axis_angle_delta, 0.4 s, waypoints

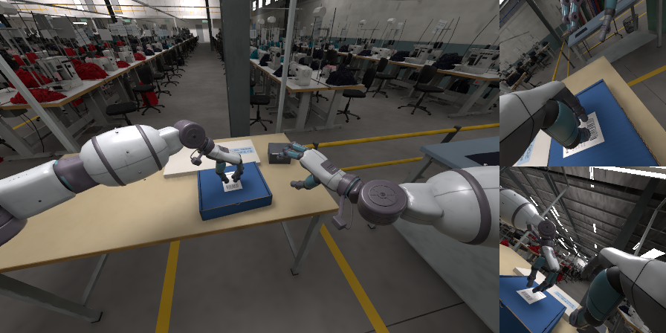R 605 -230 222, 69 30 -66, 60 28 75, 80, tips 21 8 153, 30 108 155, 6 108 154. L 727 -41 106, 3 0 -100, -18 98 0, 14, tips 22 -41 153, 30 -75 154, 6 -75 155. Base. Camera 218 -18 582, 76 -15 -63, -20 -98 0

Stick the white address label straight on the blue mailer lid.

right position: 0.2 0.1 0.0; rotation: 0.46 0.84 -0.28 0.1; gripper: 8.0; thumb: 0.0 0.0 0.0; index: 0.0 0.0 0.0; middle: 0.0 0.0 0.0
left position: 0.1 0.0 0.0; rotation: -0.47 0.88 -0.08 0.9; gripper: 1.4; thumb: 0.0 0.0 0.0; index: 0.0 0.0 0.0; middle: 0.0 0.1 0.0
base: 0.1 0.0 0.0
